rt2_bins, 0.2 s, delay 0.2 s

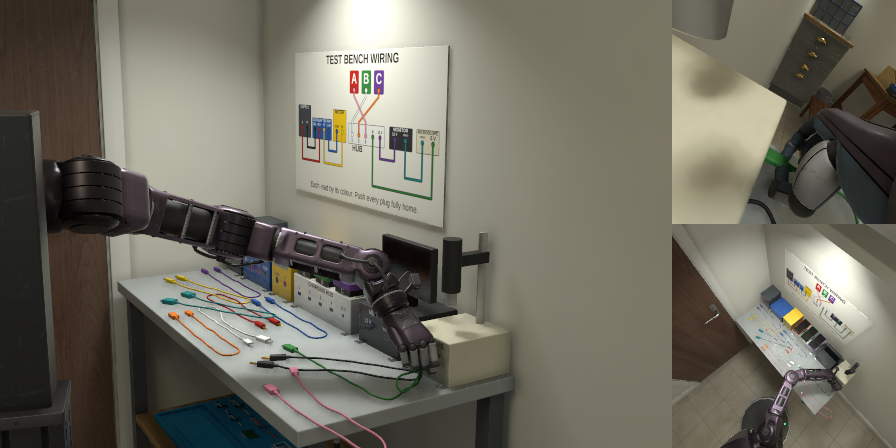R 87 -695 24, -2 -22 -97, -98 -18 6, 2, tips 14 29 89, 16 47 91, 5 38 52, -8 36 47, -18 35 43. Base. Camera -1078 -226 523, 95 -25 -19, -26 -97 0

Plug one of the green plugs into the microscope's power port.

0 129 125 127 128 128 116 255 129 128 127 129 128 126 128 128 128 128 128 128 128 128 128 128 128 128
